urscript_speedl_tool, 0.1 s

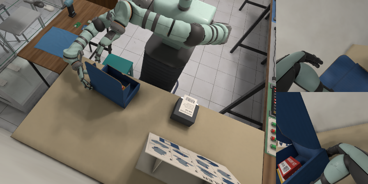R -179 861 518, 90 40 -17, -18 0 -98, 81, tips 12 -11 103, 18 89 104, 3 89 105. L -98 590 486, -17 95 -27, 51 32 80, 75, tips 12 5 105, 18 -83 105, 3 -83 105. Base. Camera 905, 8 88 47, 100 -9 0

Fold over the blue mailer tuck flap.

speedl(in_tool([0.000, 0.000, 0.000, 0.00, 0.00, 0.00]), a=5) # right
rq_move(0) # right
set_thumb([0.000, 0.000, 0.000]) # right
set_index([0.000, 0.000, 0.000]) # right
set_middle([0.000, 0.000, 0.000]) # right
speedl(in_tool([0.000, 0.000, 0.000, 0.00, 0.00, 0.00]), a=5) # left
rq_move(17) # left
set_thumb([0.000, 0.000, 0.000]) # left
set_index([0.000, 0.000, 0.000]) # left
set_middle([0.000, 0.000, 0.000]) # left
set_base([0.000, 0.000, 0.00])
